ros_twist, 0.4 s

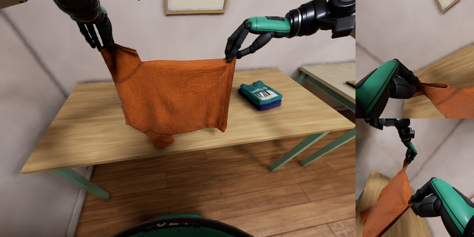R 485 -195 435, 15 48 -87, 26 83 50, 0, tips 12 46 123, 22 50 126, 4 55 127, -12 47 122, -28 49 109. L 529 165 456, 30 10 -95, -90 -28 -32, 0, tips 15 -41 125, 22 -52 126, 5 -50 125, -13 -47 121, -27 -49 109. Base. Camera 97 -6 602, 67 -5 -74, -7 -100 0

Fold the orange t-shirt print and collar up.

right_twist: {linear: {x: 0.104, y: -0.013, z: -0.094}, angular: {x: -0.02, y: 0.01, z: -0.05}}
right_gripper: {position: 0.000}
right_thumb: {thumb_x: 0.000, thumb_y: 0.000, thumb_z: 0.000}
right_index: {index_x: 0.000, index_y: 0.000, index_z: 0.000}
right_middle: {middle_x: 0.000, middle_y: 0.000, middle_z: 0.000}
right_ring: {ring_x: 0.000, ring_y: 0.000, ring_z: 0.000}
right_little: {little_x: 0.000, little_y: 0.000, little_z: 0.000}
left_twist: {linear: {x: 0.105, y: -0.013, z: -0.094}, angular: {x: 0.02, y: -0.07, z: -0.03}}
left_gripper: {position: 0.001}
left_thumb: {thumb_x: 0.000, thumb_y: 0.000, thumb_z: 0.000}
left_index: {index_x: 0.000, index_y: 0.000, index_z: 0.000}
left_middle: {middle_x: 0.000, middle_y: 0.000, middle_z: 0.000}
left_ring: {ring_x: 0.000, ring_y: 0.000, ring_z: 0.000}
left_little: {little_x: 0.000, little_y: 0.000, little_z: 0.000}
cmd_vel: {linear: {x: 0.000, y: 0.000}, angular: {z: 0.000}}
